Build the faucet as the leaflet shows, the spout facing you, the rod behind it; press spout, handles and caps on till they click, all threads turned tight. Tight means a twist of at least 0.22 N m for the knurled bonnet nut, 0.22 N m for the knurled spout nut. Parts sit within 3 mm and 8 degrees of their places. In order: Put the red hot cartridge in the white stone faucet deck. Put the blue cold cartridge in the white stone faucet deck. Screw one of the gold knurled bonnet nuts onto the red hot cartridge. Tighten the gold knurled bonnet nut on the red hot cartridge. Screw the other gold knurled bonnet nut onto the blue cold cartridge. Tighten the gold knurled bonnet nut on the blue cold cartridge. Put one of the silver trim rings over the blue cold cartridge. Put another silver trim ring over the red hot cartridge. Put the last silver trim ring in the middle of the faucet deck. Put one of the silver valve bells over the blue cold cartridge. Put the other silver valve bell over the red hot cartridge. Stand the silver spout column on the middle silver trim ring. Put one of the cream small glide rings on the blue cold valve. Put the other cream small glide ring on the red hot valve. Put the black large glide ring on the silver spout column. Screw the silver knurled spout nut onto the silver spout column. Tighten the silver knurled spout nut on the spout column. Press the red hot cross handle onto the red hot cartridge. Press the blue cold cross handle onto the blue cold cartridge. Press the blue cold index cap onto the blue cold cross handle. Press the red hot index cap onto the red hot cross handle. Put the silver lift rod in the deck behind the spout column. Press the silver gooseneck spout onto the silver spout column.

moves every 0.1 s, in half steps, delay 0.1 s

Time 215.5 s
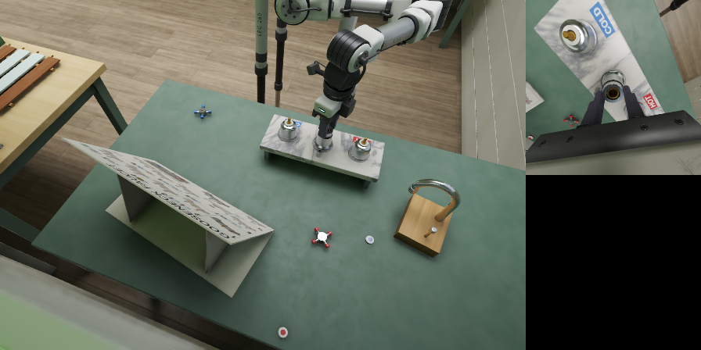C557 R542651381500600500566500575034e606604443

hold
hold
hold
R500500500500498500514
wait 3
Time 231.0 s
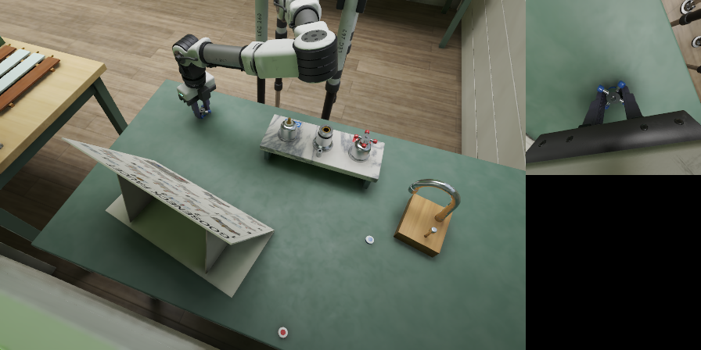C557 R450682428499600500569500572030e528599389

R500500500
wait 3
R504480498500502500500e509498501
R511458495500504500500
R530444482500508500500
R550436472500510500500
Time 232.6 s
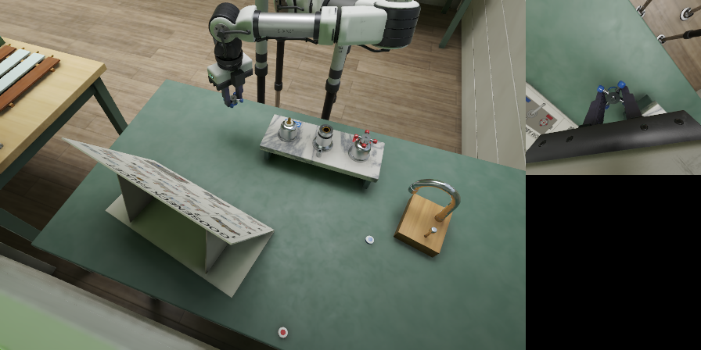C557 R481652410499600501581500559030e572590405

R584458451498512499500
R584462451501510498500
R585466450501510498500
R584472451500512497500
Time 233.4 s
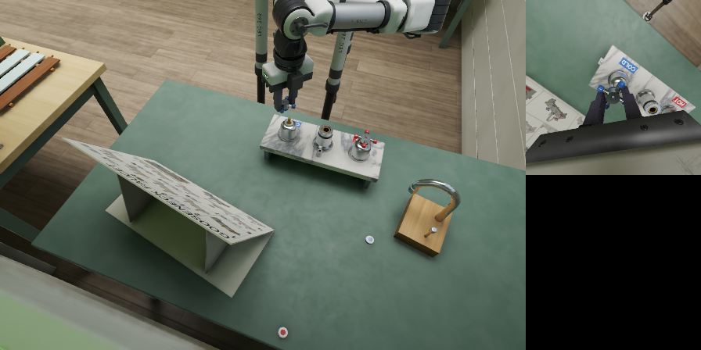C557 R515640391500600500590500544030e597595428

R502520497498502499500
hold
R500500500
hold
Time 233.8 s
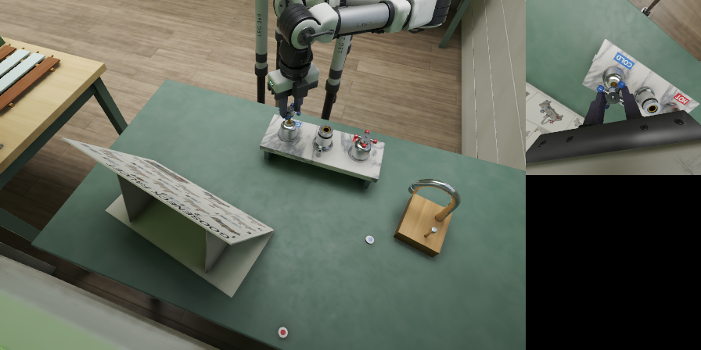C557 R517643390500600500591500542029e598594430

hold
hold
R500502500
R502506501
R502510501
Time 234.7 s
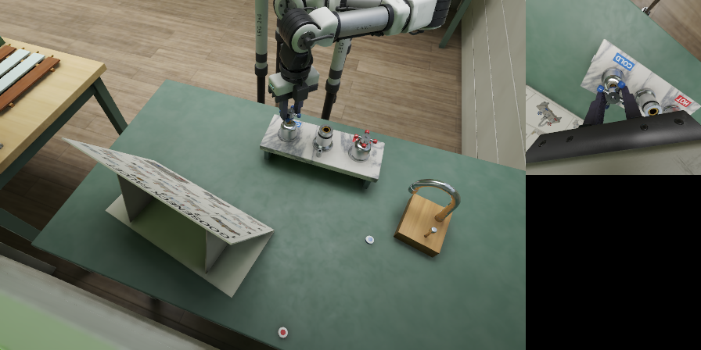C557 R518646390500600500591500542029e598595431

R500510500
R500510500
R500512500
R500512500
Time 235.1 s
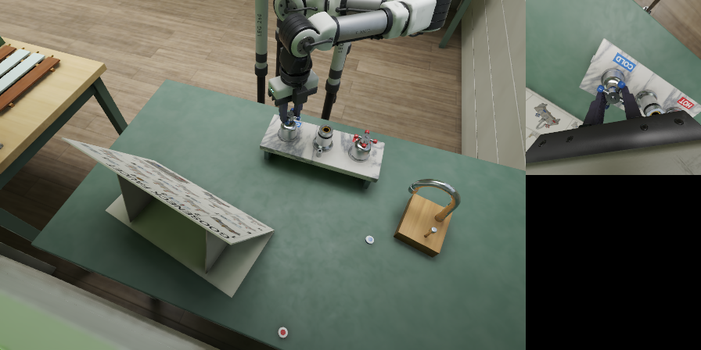C557 R518648390500600500591500542029e598596430

R500510500
R500510500
R500510500
R500514500
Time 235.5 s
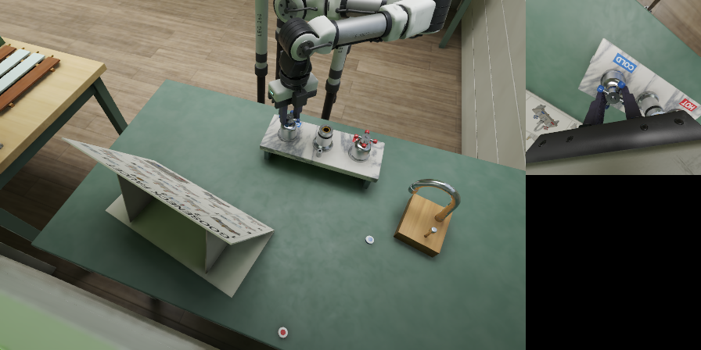C557 R518650390500600500591500542029e599598430

R500520500
R500522500
R500502497500500500500
R500500500501500498500
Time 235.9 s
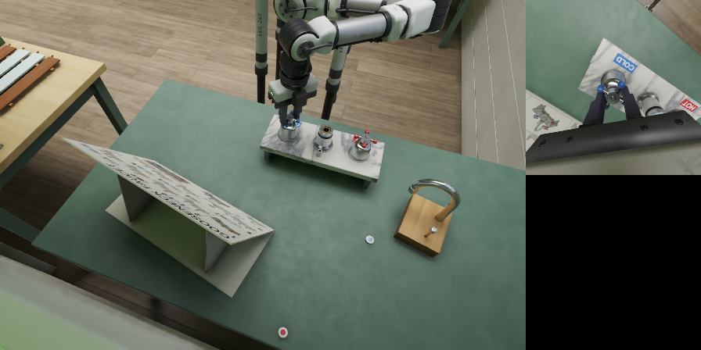C557 R518650390499600499591501542029e599598430

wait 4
R500498500501500498500
hold
hold
R502496501
R502494501
hold
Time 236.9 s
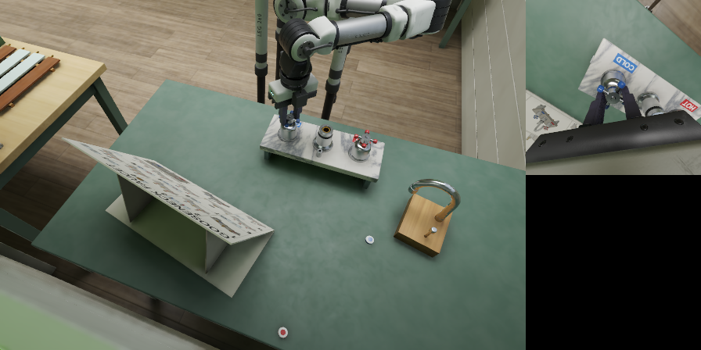C557 R518650390499600500591501542029e599598430

hold
R500498500500500500500
hold
hold
hold
R500500500
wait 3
R500500500500500500514
hold
hold
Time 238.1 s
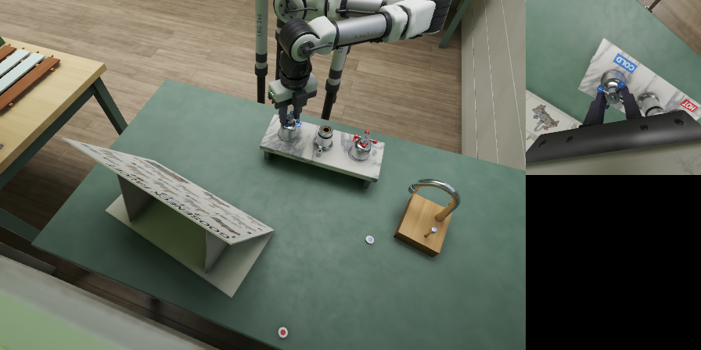C557 R518650390499600500591501542031e599598430

hold
hold
hold
R500478500501500498500
R503456500
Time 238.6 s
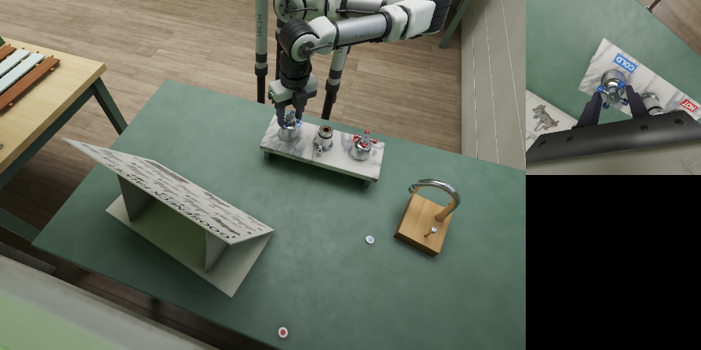C557 R518650390500600500591500542043e599598430

R512454486
R523464467500502500495
R538482443
R551498426500502500500
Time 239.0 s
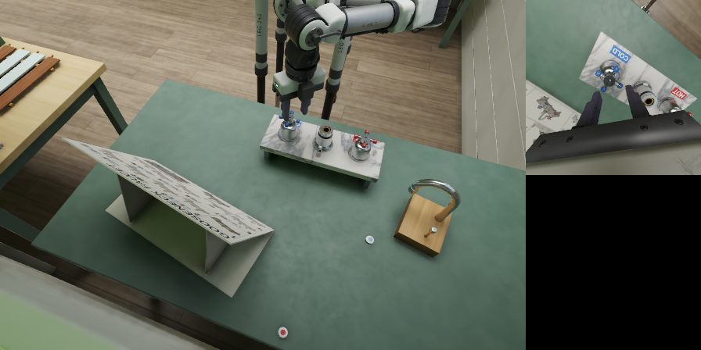C557 R521641385500600500591500541043e598594431

R556510417
R559518414
R556524415498502499500
R556526415
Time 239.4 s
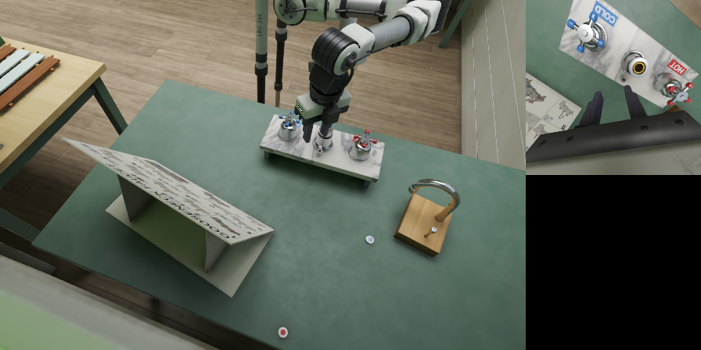C557 R534644367500600501591500540038e598598430

R555530416498502499500
R555534416498502499500
R555536416
R556538417498502499500
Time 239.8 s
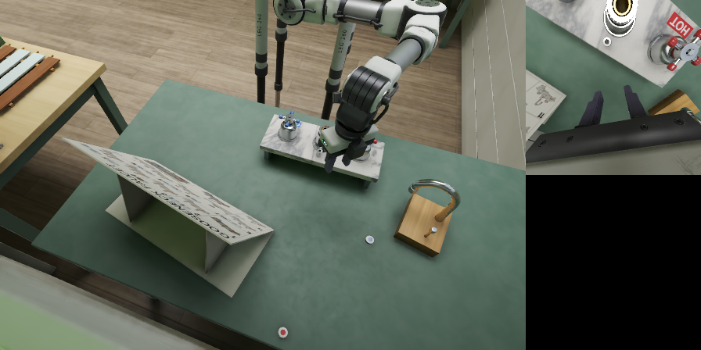C557 R546650349500600501592500539038e596602425

R555540419
R552544419500502500500
R551548421
R549554424498502499500
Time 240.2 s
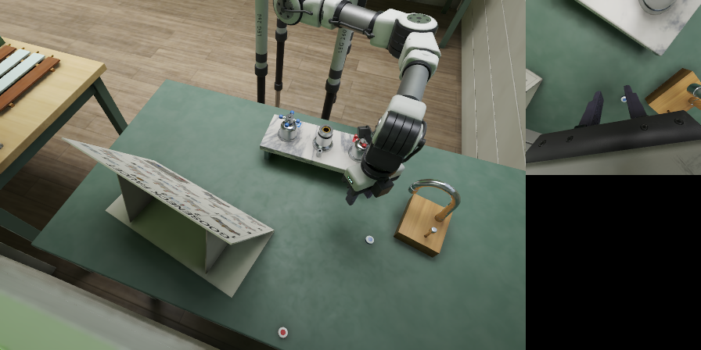C557 R558659332500600501593500538038e590606417

R544558431
R537560441498502499500
R524556463
R510546483
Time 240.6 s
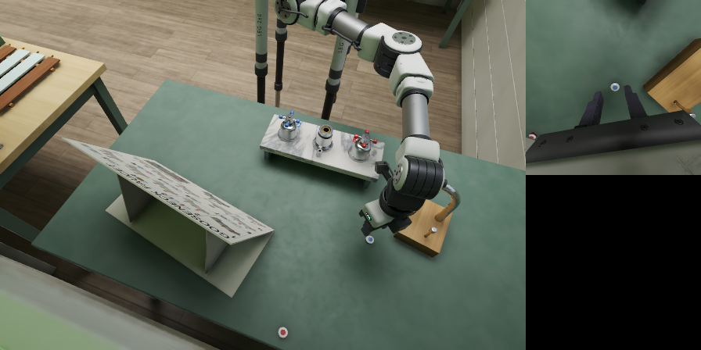C557 R567670318500600501593500536038e581612408

R502524494
R500508497
hold
hold
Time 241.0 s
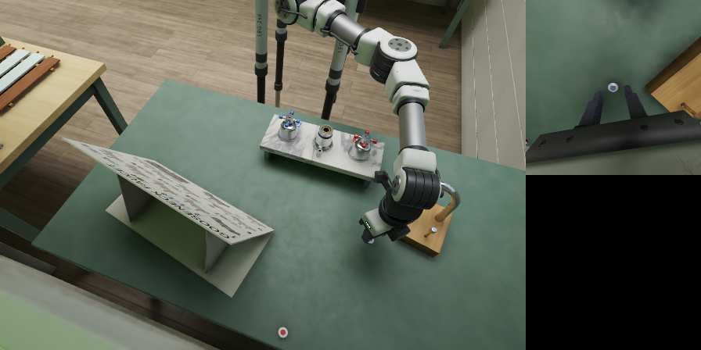C557 R568675317500600501593500536038e579615407

hold
R500514500
R499530502
R499534502
R500528500498498499462
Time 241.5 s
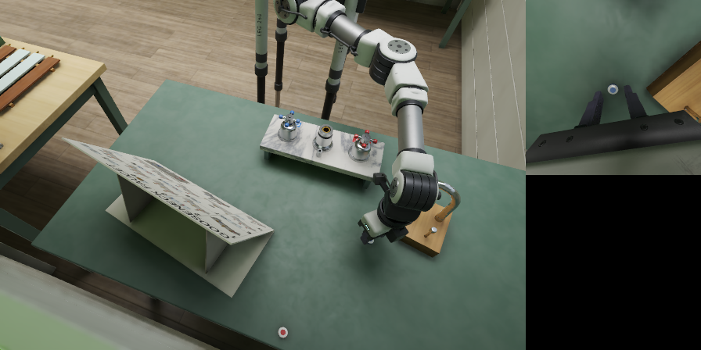C557 R568678317500600501593500536038e579617407

R498516499498500499500
R498506499500502500500
hold
hold
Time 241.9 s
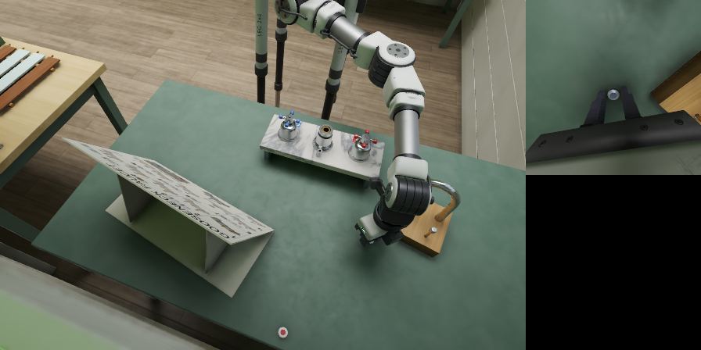C557 R568682317501600500593499536020e579619407

hold
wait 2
R498480503
R496458509
R483440527
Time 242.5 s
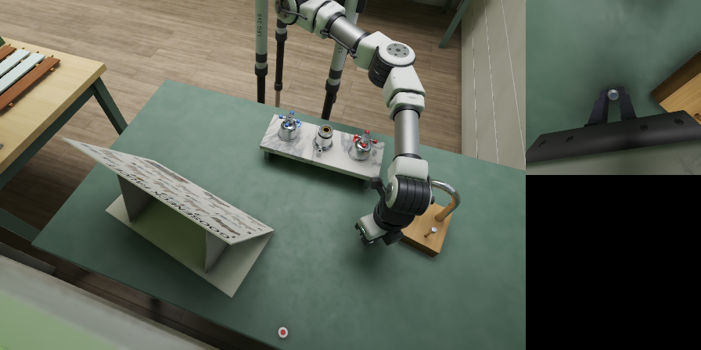C557 R567681317501600500593499536019e580618407

R469434547
R460434563
R456438569
R452442571
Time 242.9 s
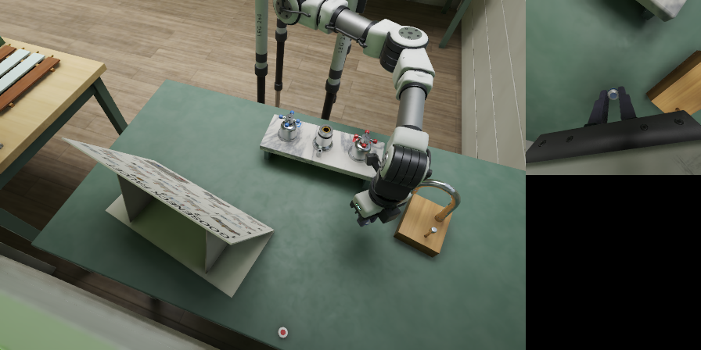C557 R562667326501600499593499536019e587611413

R449446574
R450448577
R449452579
R447454578
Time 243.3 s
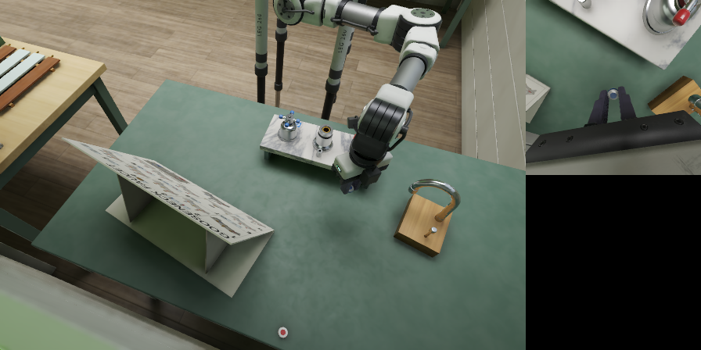C557 R551655342501600500593499536019e594604422

R447456578
R446458579
R446458579499500502500
R446462582
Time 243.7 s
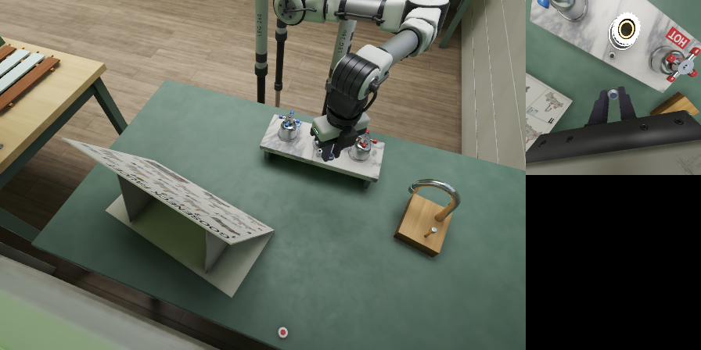C557 R539646359501600500593500536019e597599427

R445466584502500501500
R444470583
R445476581
R449488574
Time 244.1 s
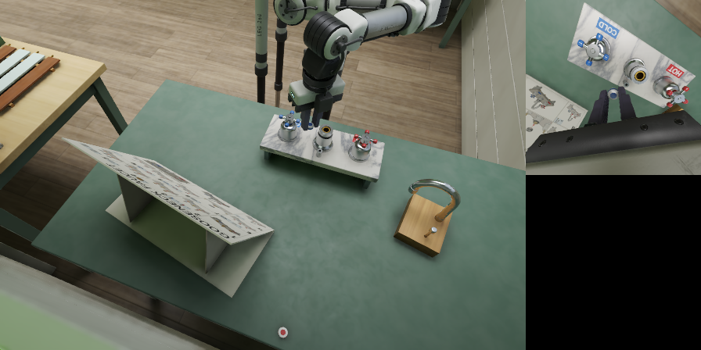C557 R527638377500600499593500536019e598594431

R458502563
R473518537
R487528515
R495522504
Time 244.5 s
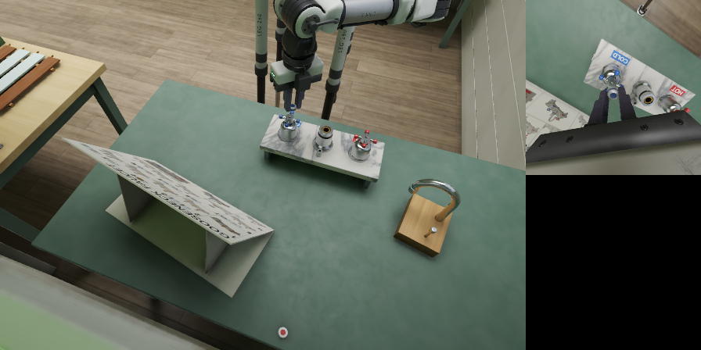C557 R518638390500600500593500536019e598592432

hold
hold
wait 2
R500502500
R500506497
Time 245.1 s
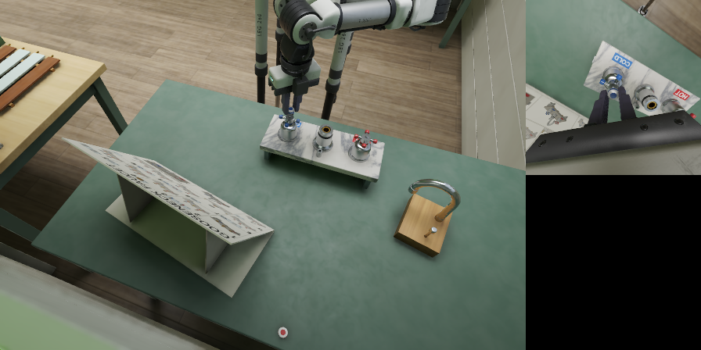C557 R518641390500600500593500536019e598593431

R500510497
R500512500
R500512500
R500512500
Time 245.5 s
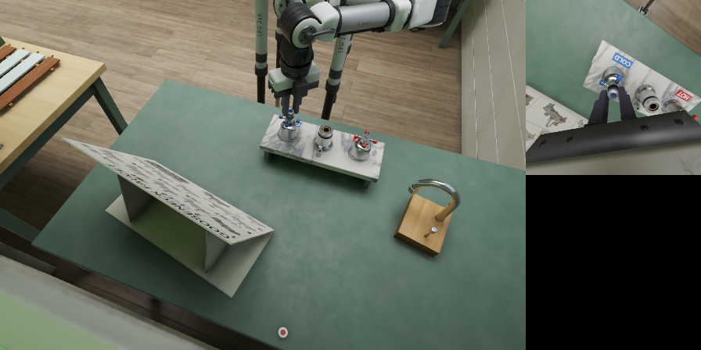C557 R518643390500600500593500536019e598594431

R500512500
R500512500
R500510500
R500512500
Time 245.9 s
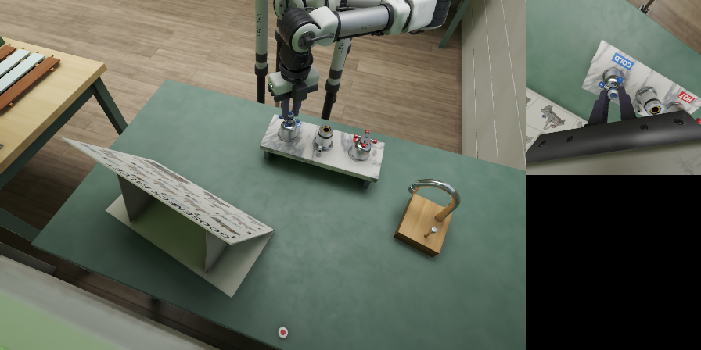C557 R518646390500600500593500536019e598595431

R500516500
hold
R500500500
hold
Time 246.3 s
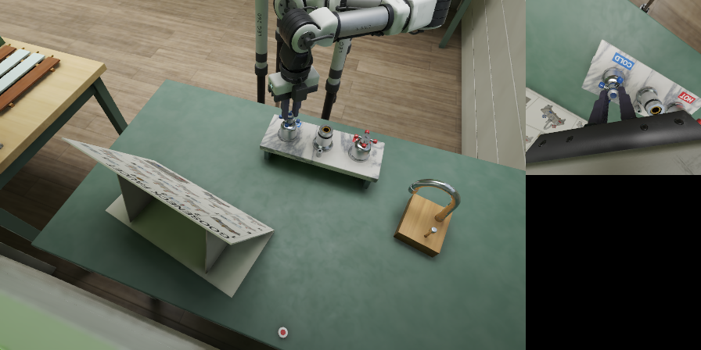C557 R518646390500600500593501536019e598595431

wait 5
R500498500
R500496500
hold
hold
R500500500
hold
hold
hold
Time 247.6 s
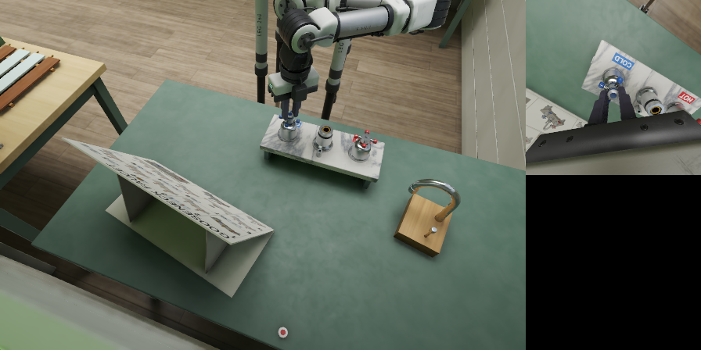C557 R518646390500600500593500536019e598595431

R500500500500500500513
hold
hold
hold
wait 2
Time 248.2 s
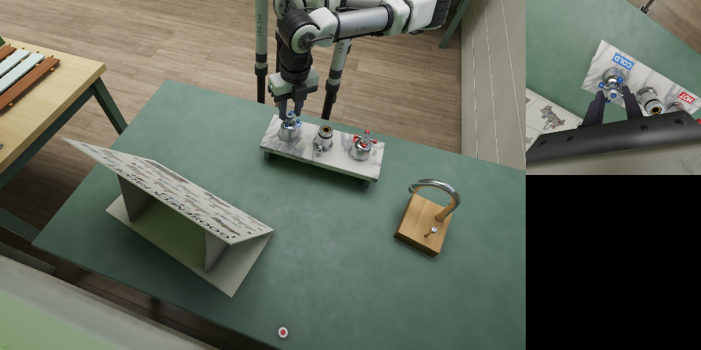C557 R518646390500600500593500536032e598595430

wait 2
R500488500
R500476500
R500470500
R500472500
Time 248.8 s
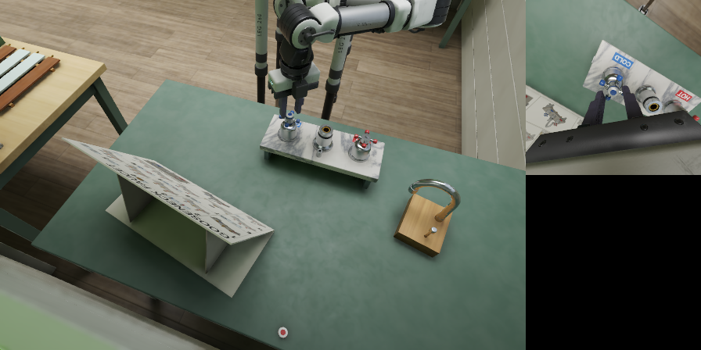C557 R518642390500600500593500536032e598594431

R502484501
hold
R500500500
hold
B501500500
B508503500
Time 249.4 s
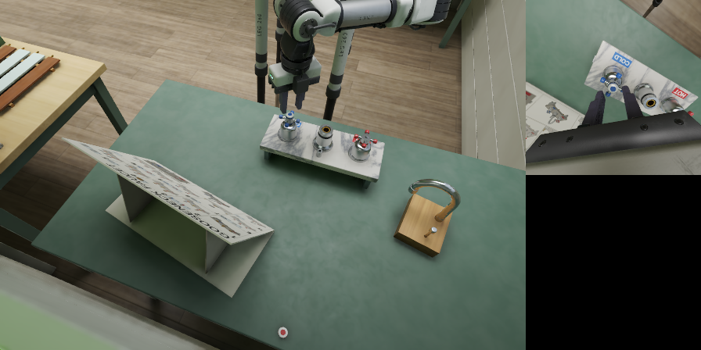C557 R518639390500600500593500536032e598592431

B521507499
B535512498
B547515497
B554517497
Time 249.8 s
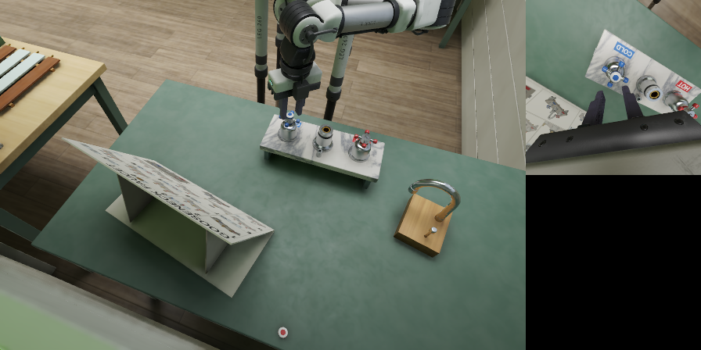C557 R517639382500600500593500536032e597592422

B555517497
B550516498
B542514498
B530510499
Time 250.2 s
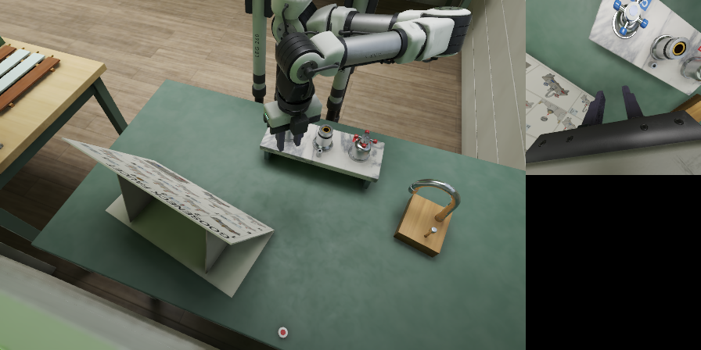C557 R515640357500600500594500535032e595592398

B515505499
hold
hold
hold
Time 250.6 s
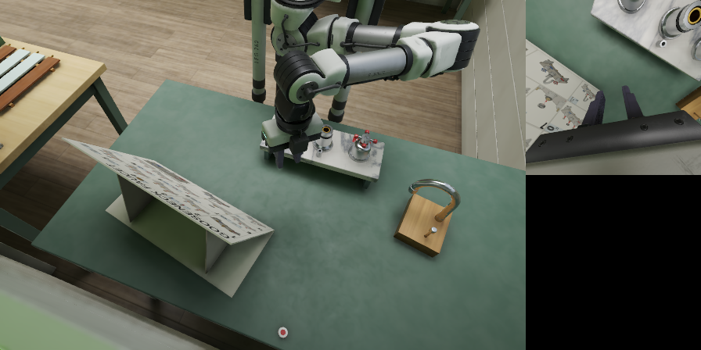C557 R514640349500600500594500535032e595592388

hold
hold
hold
R498498479
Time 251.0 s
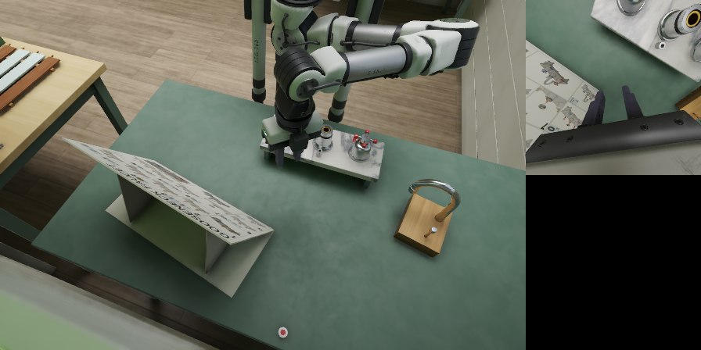C557 R514640349500600500594500535032e595592389

R496498453500502500506
R496500426
R494500408500504500500
R494502398
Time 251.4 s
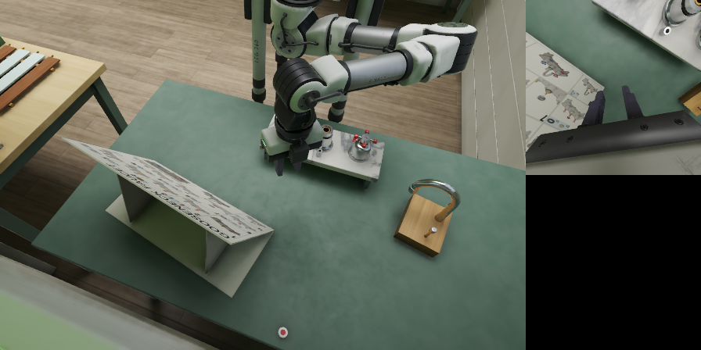C557 R514639340500600500594500534032e592593384

R494504395
R493508392500502500500
R493512392
R492516394497502500500
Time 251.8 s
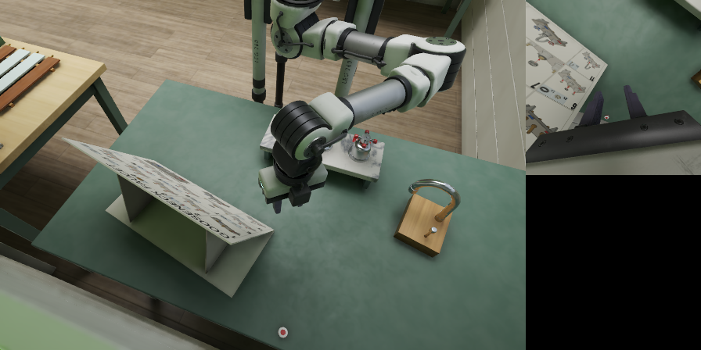C557 R513640317500600501595500532038e582594373

R492520394497504500500
R494524395
R493532397
R493542399498502499500
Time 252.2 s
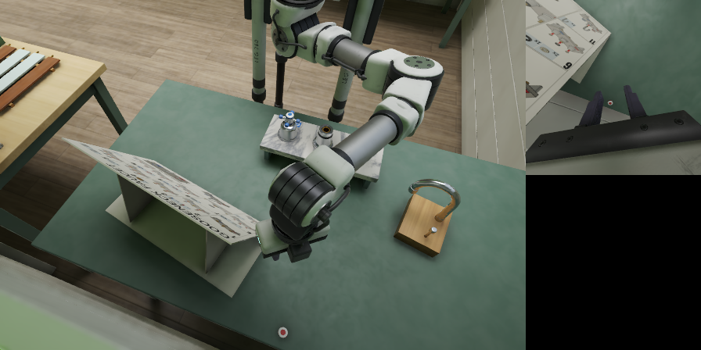C557 R512644294500600501595500530038e569597362

R494552405
R494564415497502500500
R495578428497502500500
R497588449498502499500
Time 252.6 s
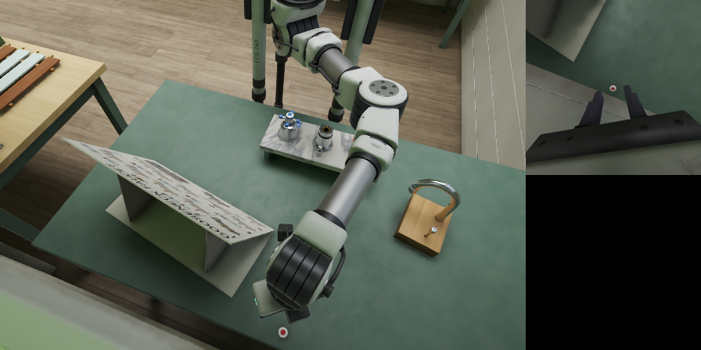C557 R511655274500600501596500529038e553604353

R499590467498502499500
R499574484
R499554494
R498528499
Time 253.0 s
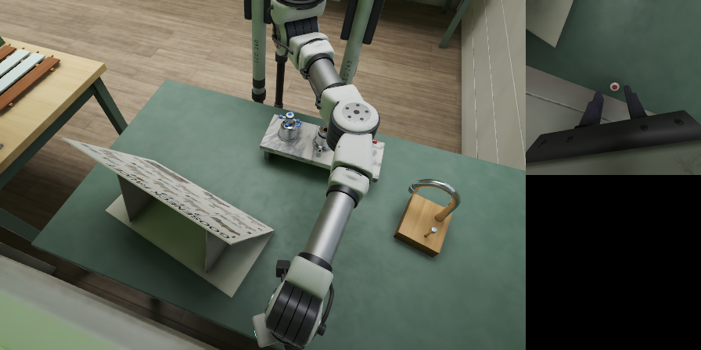C557 R510673266500600501596500528038e544613350

R500508500
hold
hold
hold
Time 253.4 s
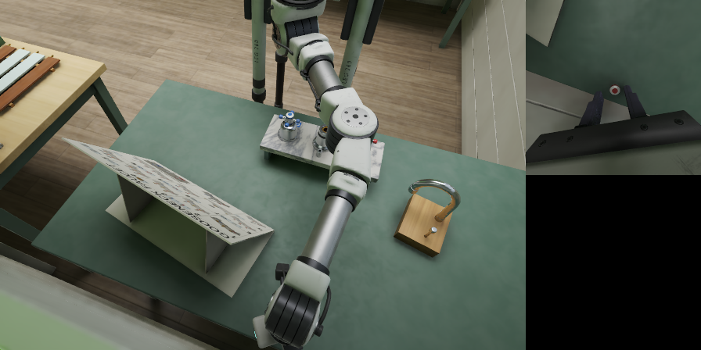C557 R510676266500600500596500527038e544615350

R502512497
R506524495
R505528496
R501524498500498500462
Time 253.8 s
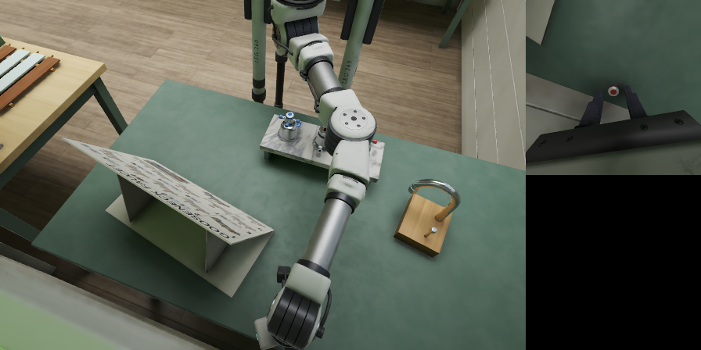C557 R511679265500600500596500527038e544616349

R501514498
R501504498500502500500
R500500500
hold
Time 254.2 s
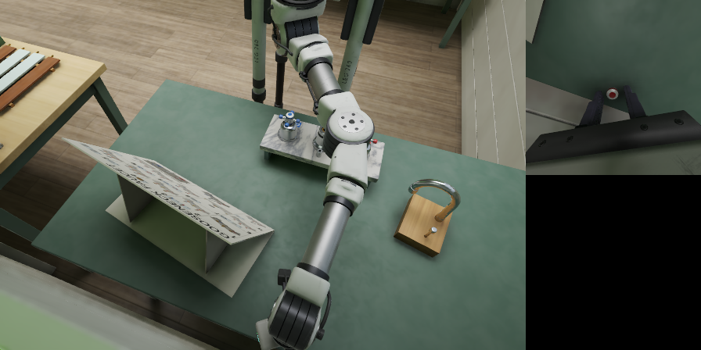C557 R511682265500600500596500527030e543618349

hold
hold
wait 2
R500482503
R506464509
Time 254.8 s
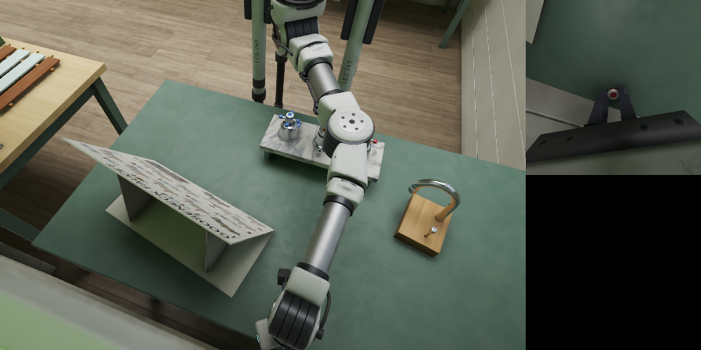C557 R511682265500600500596500527019e543618349

R520452531500498500500
R532454555500496500500
R544460573500496500500
R547464582502496501500
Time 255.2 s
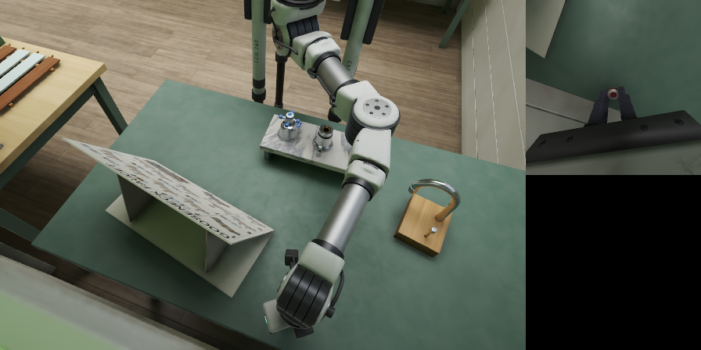C557 R516672273500600499596500529019e555613353

R549470586502496501500
R549474589502496501500
R551478590
R551478590503496500500
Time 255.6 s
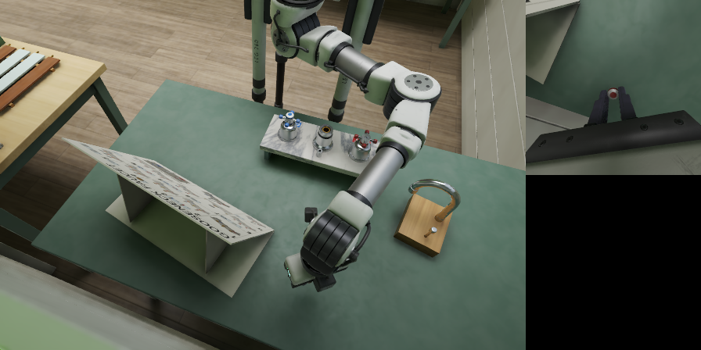C557 R526666293500600499595501531019e576608365

R549480589
R549482589500496500500
R549484586500496500500
R546486580
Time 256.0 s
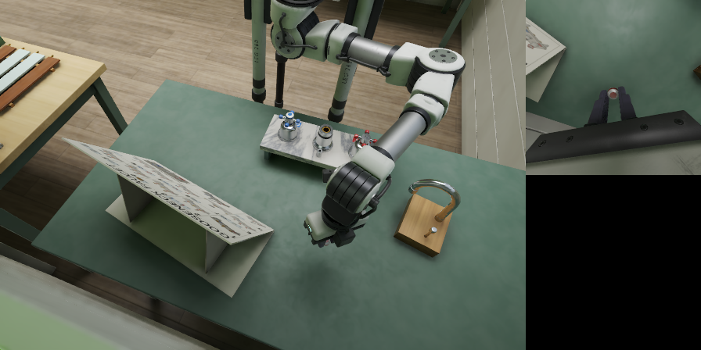C557 R537662312500600499594500534019e592605381

R536490563503496500500
R524494542
R512496521
hold
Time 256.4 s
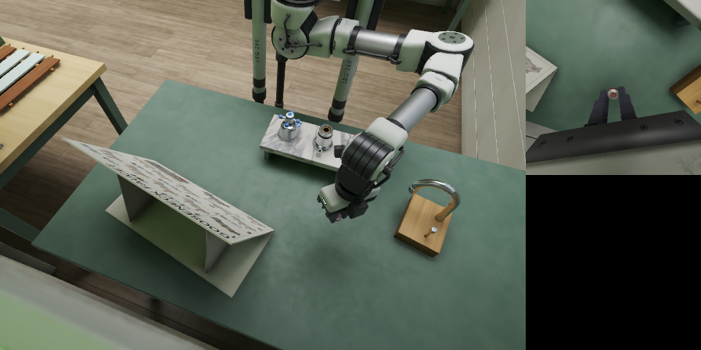C557 R543660324500600500593500536019e600603394

hold
hold
B495500500
B483500500
R500498503 B468499501
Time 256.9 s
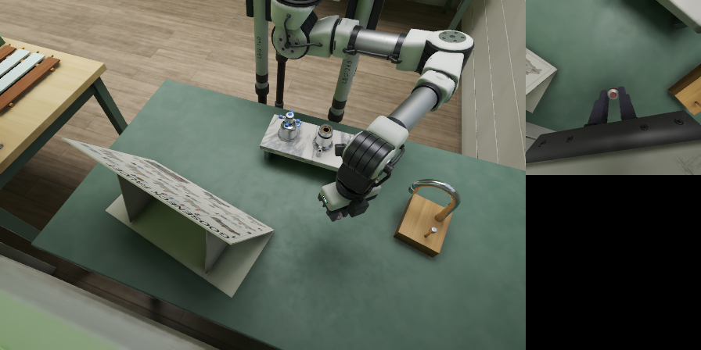C557 R544660324500600500593500536019e601603395

B455499502
B448499502
B450499501
B460500501
